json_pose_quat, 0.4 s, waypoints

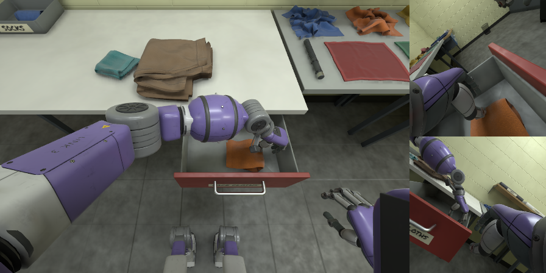R 194 -312 818, 47 0 -88, 88 0 47, 32, tips 15 24 124, 21 70 125, 4 70 125, -12 70 121. L 396 -234 709, 1 0 -100, 0 100 0, 34, tips 15 -22 124, 21 -71 126, 4 -71 125, -13 -71 121. Base. Head 0 62. Camera 163 0 1252, 47 0 -88, 0 -100 0
{"right": {"position": [0.194, -0.312, 0.818], "rotation": [0.173, 0.687, 0.685, 0.172], "gripper": 0.032, "thumb": [0.015, 0.024, 0.124], "index": [0.021, 0.070, 0.125], "middle": [0.004, 0.070, 0.125], "ring": [-0.012, 0.070, 0.121]}, "left": {"position": [0.396, -0.234, 0.709], "rotation": [0.003, -0.001, 1.000, -0.002], "gripper": 0.034, "thumb": [0.015, -0.022, 0.124], "index": [0.021, -0.071, 0.126], "middle": [0.004, -0.071, 0.125], "ring": [-0.013, -0.071, 0.121]}, "base": [0.000, 0.000, 0.000], "head": [0.002, 1.083]}

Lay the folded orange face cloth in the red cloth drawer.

{"right": {"position": [0.195, -0.312, 0.818], "thumb": [0.015, 0.023, 0.124], "index": [0.021, 0.071, 0.125], "ring": [-0.012, 0.071, 0.121]}, "left": {"position": [0.396, -0.207, 0.802], "rotation": [0.002, -0.032, 0.998, -0.053], "gripper": 0.035, "index": [0.021, -0.072, 0.125], "middle": [0.004, -0.072, 0.125], "ring": [-0.013, -0.072, 0.121]}}
